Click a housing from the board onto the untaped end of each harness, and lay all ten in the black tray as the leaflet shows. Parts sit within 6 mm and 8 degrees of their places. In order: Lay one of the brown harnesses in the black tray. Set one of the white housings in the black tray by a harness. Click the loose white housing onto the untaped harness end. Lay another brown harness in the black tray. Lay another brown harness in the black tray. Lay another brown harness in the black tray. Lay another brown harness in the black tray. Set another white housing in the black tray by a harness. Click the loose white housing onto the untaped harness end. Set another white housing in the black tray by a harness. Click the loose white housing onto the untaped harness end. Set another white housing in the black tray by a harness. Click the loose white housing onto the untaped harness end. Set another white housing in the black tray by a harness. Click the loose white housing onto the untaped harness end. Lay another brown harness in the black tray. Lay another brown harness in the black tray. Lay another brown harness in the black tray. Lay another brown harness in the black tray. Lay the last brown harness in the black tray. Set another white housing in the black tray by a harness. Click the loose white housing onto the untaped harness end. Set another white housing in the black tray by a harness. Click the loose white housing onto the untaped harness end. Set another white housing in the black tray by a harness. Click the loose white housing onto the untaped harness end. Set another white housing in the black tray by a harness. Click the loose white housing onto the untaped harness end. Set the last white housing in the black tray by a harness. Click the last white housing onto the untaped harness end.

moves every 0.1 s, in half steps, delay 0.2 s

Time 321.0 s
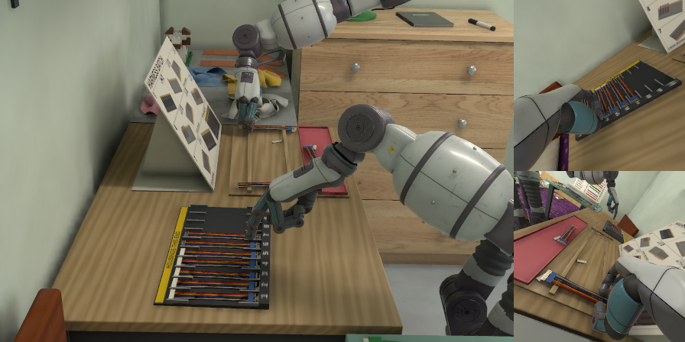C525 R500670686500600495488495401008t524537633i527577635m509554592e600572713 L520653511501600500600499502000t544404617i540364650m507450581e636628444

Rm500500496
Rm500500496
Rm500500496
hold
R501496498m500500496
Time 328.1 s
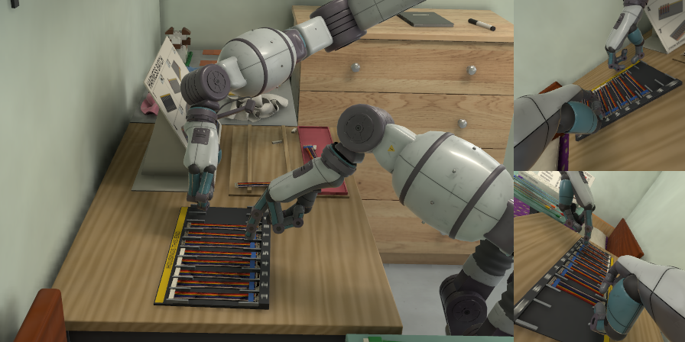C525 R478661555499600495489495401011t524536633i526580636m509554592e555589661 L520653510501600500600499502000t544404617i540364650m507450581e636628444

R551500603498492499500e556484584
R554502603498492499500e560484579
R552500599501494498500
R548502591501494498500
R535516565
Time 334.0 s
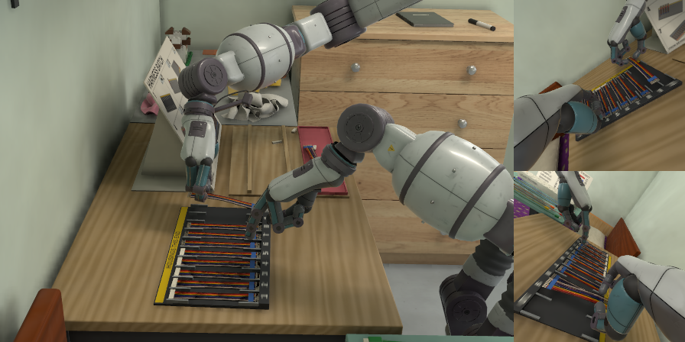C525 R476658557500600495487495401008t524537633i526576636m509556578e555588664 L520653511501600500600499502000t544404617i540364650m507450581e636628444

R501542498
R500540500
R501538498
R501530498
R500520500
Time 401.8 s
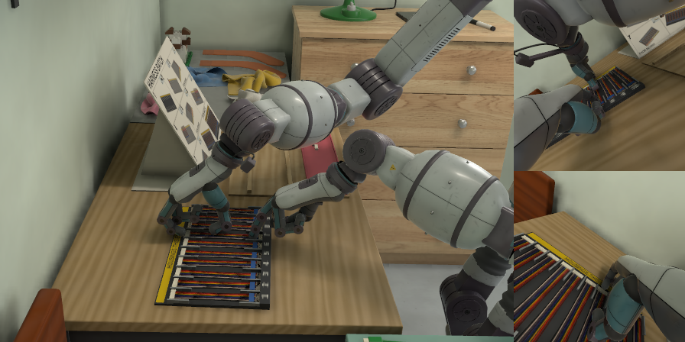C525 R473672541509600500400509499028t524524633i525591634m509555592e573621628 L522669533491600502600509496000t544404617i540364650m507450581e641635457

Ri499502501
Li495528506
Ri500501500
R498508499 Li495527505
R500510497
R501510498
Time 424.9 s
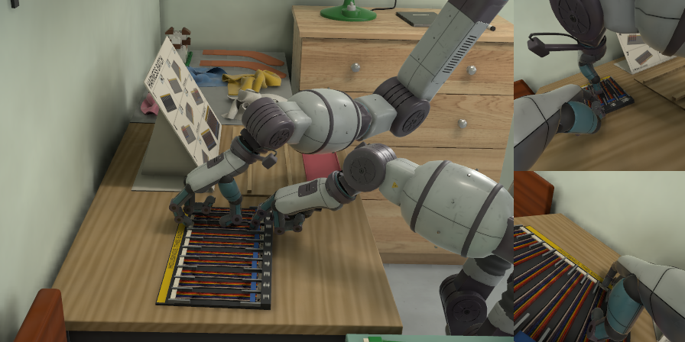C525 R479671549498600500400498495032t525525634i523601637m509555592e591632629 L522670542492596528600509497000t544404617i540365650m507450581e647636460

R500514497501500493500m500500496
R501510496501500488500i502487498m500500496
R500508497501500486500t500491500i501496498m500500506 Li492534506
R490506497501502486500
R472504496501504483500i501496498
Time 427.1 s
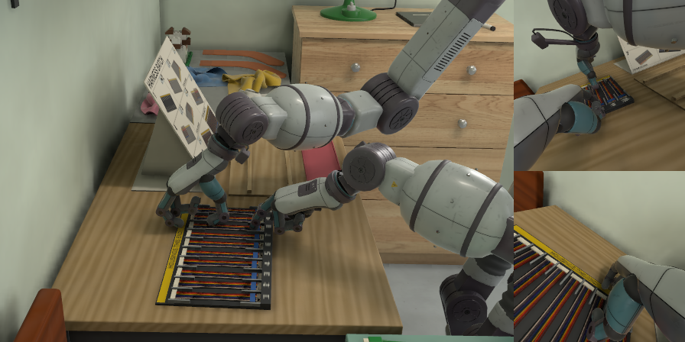C525 R473671549510599500401510499029t525524633i524593635m509554593e582628623 L522670542492596528600509497000t544404617i540365650m507450581e647636460

R514452547500478503500t500509500i501490500e497480586 L494494505
R527474576499464502500t500505500i500499500e516482616 L495476504
R539498596497454500500t500505498i501495498m500500497e535482634 L505464506i496522502
R543502607497448500500t500497500i500498500m499500500 L518454509i498512500
R543500607497448500500t500500501i501496501 L539450518i501496500
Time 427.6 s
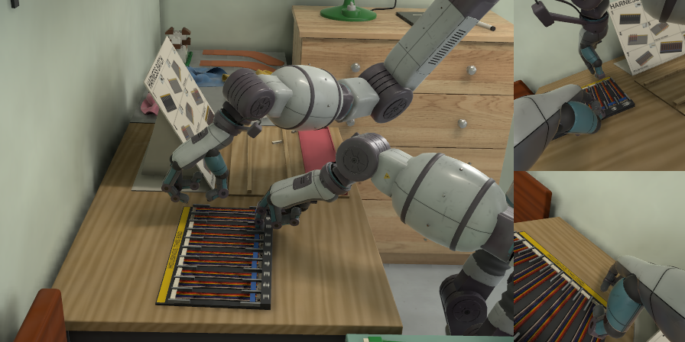C525 R474661558504600501401504484017t524532633i525585635m509554593e582625639 L521667542497596527600504497000t544404617i534386655m507450581e642636460

R545506608497448500500t500501501i500498501m500500501 L569460528i504481498
R546508607496448499500t500503500 L575472533i505479497
R543504607496448499500t500501499i500498499 L559480528i506484497
R542504609496450499500t500508497i501491497m500500497 L538490517i505487496
R542506609497450498500t500501500i500499500m500500501 L521498509i503491497
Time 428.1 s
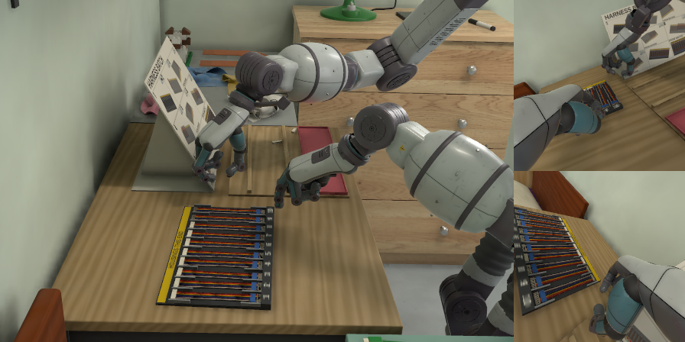C525 R485660586500600502419502441014t524533633i526581635m508554593e593615673 L533655547501596526600500497000t544404617i535378654m507450581e645637463

R542508609497450498500t500503500i500498500m500501500 L512502504
R542506606494448498500t500498502i499504502m500500502 L508502503
R543506607494448498500
R542504609497448498500
R541504607497450498500i500501500
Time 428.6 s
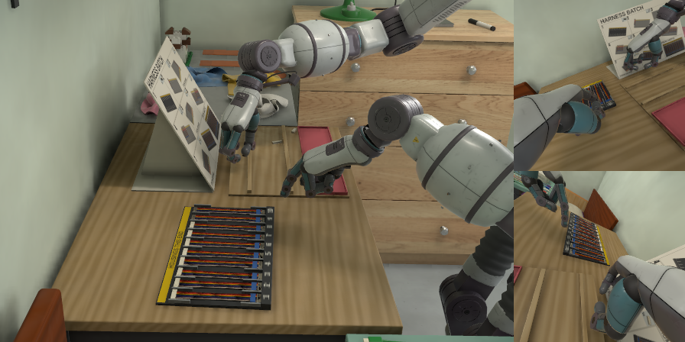C525 R495660613499600500453499412009t524537633i526578634m508555592e601599697 L538653550501596526600500497000t544404617i540364650m507450581e648637464

R542504606497450498500
R542506606498448496500
R541504607498448496500
R539504606498450496500
R540506602498452496500
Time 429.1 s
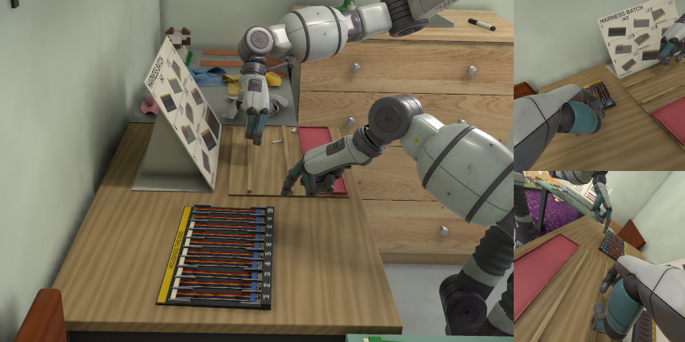C525 R506660641499600497497497400011t524536634i526580635m508554593e606589706 L538653550501596526600499497000t544404617i540364650m507450581e648637464

R535512583498460496500
R521522552500474497500
R510526523501486496500
R504522508
R501512506
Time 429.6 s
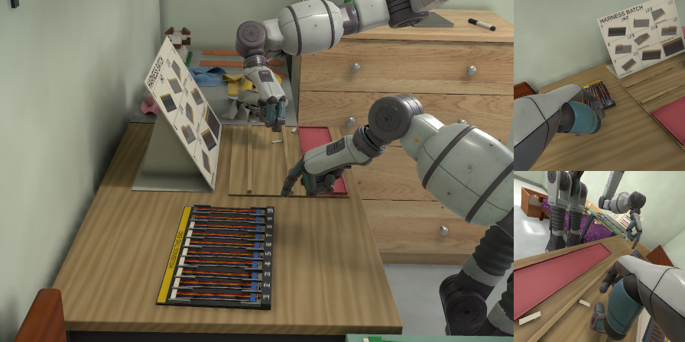C525 R514662663501600494533494406011t524536634i526580635m508554593e606585709 L538653550501597526600499497000t544404617i540364650m507450581e648637464

R502508504
hold
R503502500500498500500
hold
hold
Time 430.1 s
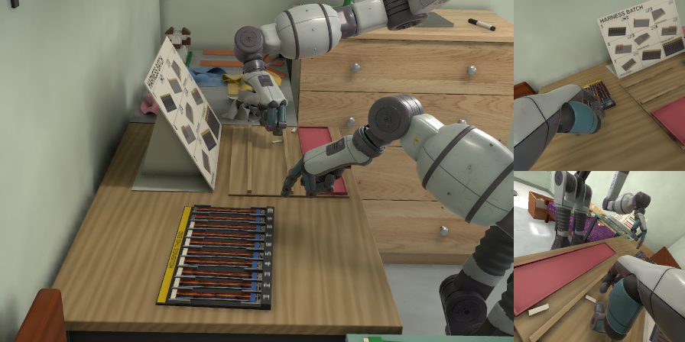C525 R515665664503600495535494407011t524536634i526580635m508554593e605586708 L538653550501597526600499497000t544404617i540364650m507450581e648637464

R500502500
hold
hold
R503498500
hold
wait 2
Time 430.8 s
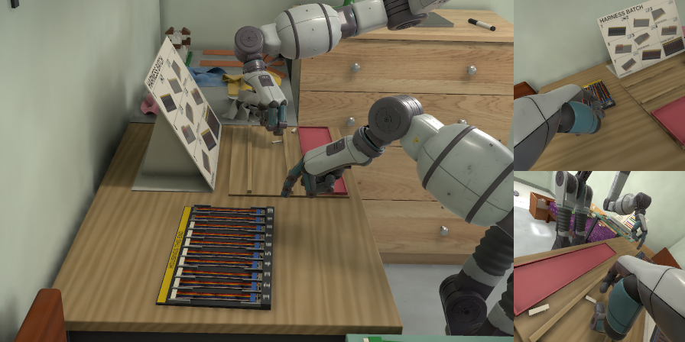C525 R515665664503600495536494407011t524536634i526580635m508554593e605586708 L538653550501597526600499497000t544404617i540364650m507450581e648637464

R510512500t500503500i500498500
R517522501t500505500i501495500
R517528501t500505500
R507524501i501496500
R503520500t500502500i500498500
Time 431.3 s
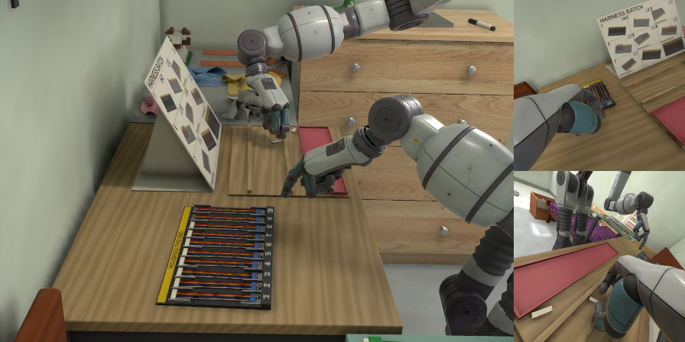C525 R518668664503600495536494407006t524539634i527577635m508554593e607586708 L538654550502597526600499497000t544404617i540364650m507450581e648637464

R500512500t500499499m500500499
Rt500501499i500497499m500500496
Rt500501500i499500500m500501500
Rt500502500i500499500m500500501
Rt500501500
Rt500503500i501495500m500500501
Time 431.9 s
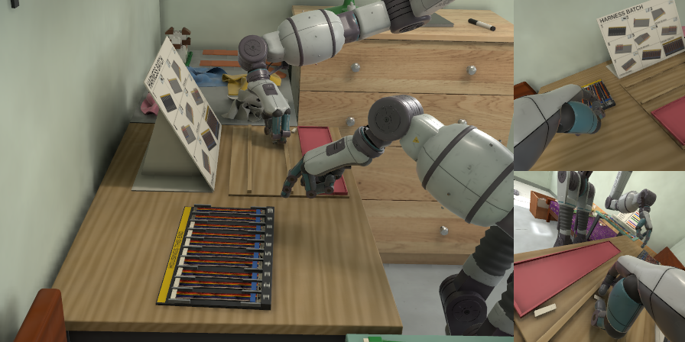C525 R518671664503600495536494407002t525542633i527574635m508554591e607588708 L538653550501597526600499497000t544404617i540364650m507450581e648637464

Rt500504500
Rt499504500i500495500
Rt499504500i500495500
Rt500503500
Rt500504500
Rt500504500
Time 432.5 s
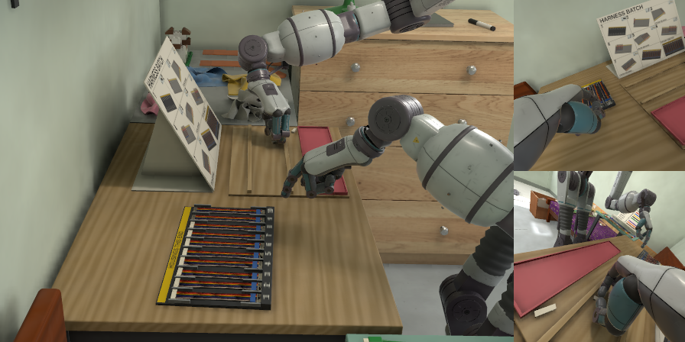C525 R518671664503600495536494407000t524547633i527567635m509554593e607588708 L538653550502597526600499497000t544404617i540364650m507450581e648637464

Rt500501499i500498499m500500499
Rt501502498i501496498m500499496
hold
Rm500500496
Rm500500496
R500498500m500500496
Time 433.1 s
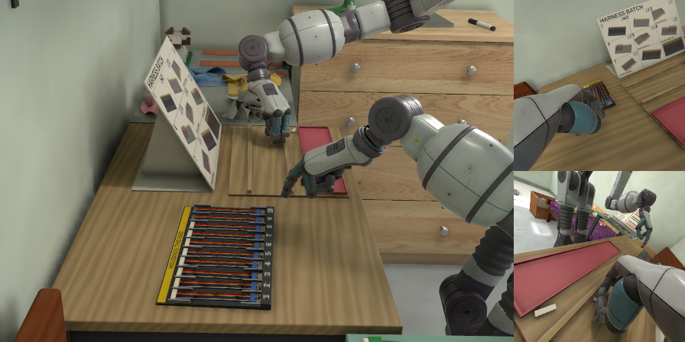C525 R518671664503600495536494407000t524549633i528565635m509554590e607588708 L538653550502597526600499497000t544404617i540364650m507450581e648637464

R500490500m500500496
R500480500500498500500m500500496
R496482499500482500500m500501497
R490488500500464500500t500501499i500498499m500501499
R484498498500448500500m500501501
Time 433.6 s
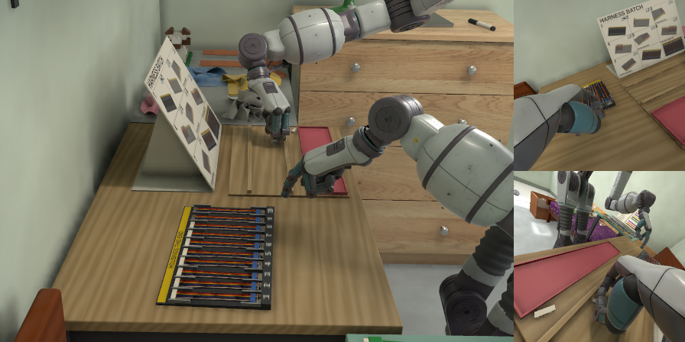C525 R518669664503600495537494407000t524549633i528565635m509554583e607587708 L538653550502597526600499497000t544404617i540364650m507450581e648637464

R482500497500438500500m500500502e432502467
R482502497501434498500t500502500m500500502
R483500499503434500500
R485500496501440498500i500499499m500500501e438484475
R487502497501448498500e444466487
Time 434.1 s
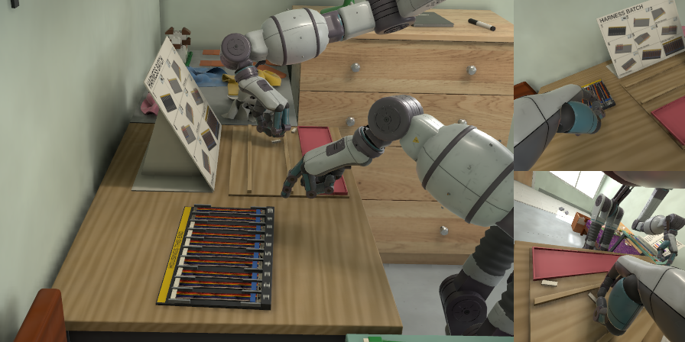C525 R515668664504600496574494433000t524548633i528565635m509555584e594587702 L538653550501597526600499497000t544404617i540364650m507450581e648637464

R490512500503468500500m500500501e458468492
R497524500503486500500t501501499e478488493
R500518500
R502508501500498500500
Rt500499500i500502500m500500502
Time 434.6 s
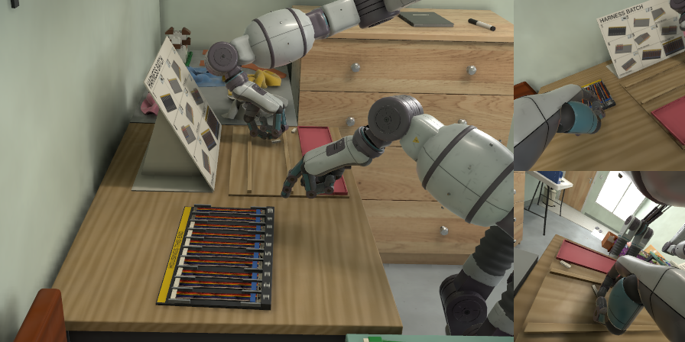C525 R512670664505600498593494464000t524549633i528565635m509555585e583582698 L538654550502597526600499497000t544404617i540364650m507450581e649637464

Rt500495500i499507500m500500503
Rt500492501i499510501
Ri499509501m500500503
Rt500496500m500500503
Rm500500505
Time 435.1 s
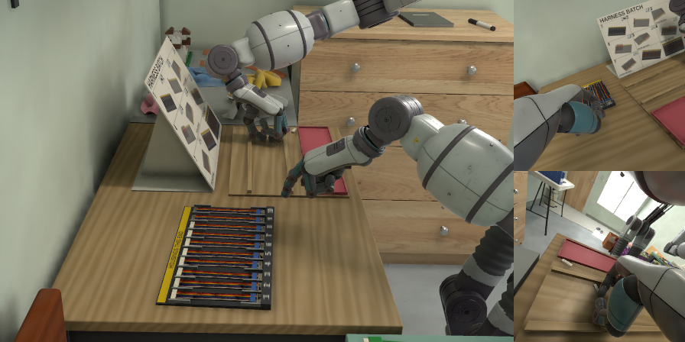C525 R512671664505600498593494464000t524544633i527572635m509555588e582583698 L538653550502597526600499497000t544404617i540364650m507450581e649637464

hold
Rm500500502
hold
Rt500501500
Ri499500500
hold
R500498500
R500490500
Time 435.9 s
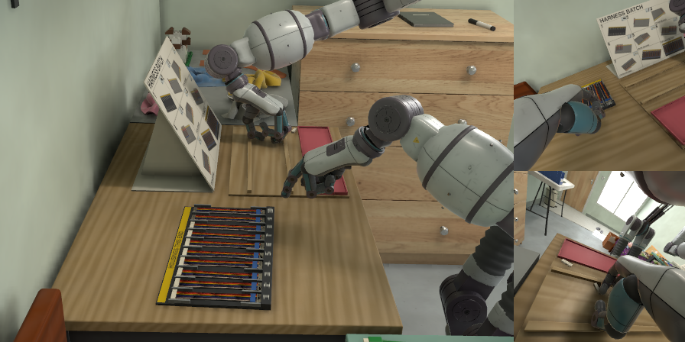C525 R512671664505600498593494464004t524541633i526576635m509555593e582583698 L538653550502597526600499497000t544404617i540364650m507450581e649637464

R500476500t500498500i500502500
R497458500500502500500t500494500i499505500
R497448500500508500500t500492501i499507500
R499458502500530500500t500494500
R499478504500554500500t500497500
